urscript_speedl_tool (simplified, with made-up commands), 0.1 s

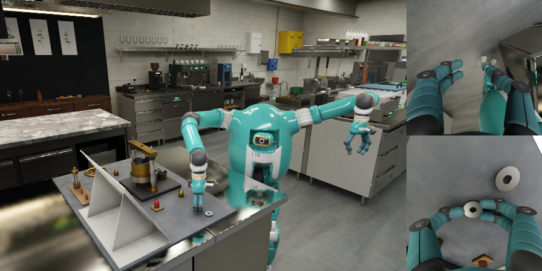R -17 645 1015, 0 100 1, -7 1 -100, 24, tips 0 -24 129, 12 16 131, -12 16 131. L 713 441 1176, 0 100 1, -98 0 -19, 40, tips 0 29 145, 12 -28 146, -12 -28 146. Base. Camera 658, 0 30 95, 100 0 0

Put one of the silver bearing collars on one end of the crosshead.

right: speedl(in_tool([-0.029, -0.025, -0.128, 0.00, 0.00, 0.00]), a=5)
right: rq_move(237)
right: set_thumb([0.000, 0.000, 0.000])
right: set_index([0.000, 0.000, 0.000])
right: set_middle([0.000, 0.000, 0.000])
left: speedl(in_tool([0.000, 0.000, 0.000, 0.00, 0.00, 0.00]), a=5)
left: rq_move(174)
left: set_thumb([0.000, 0.000, 0.000])
left: set_index([0.000, 0.000, 0.000])
left: set_middle([0.000, 0.000, 0.000])
set_base([0.000, 0.000, 0.00])
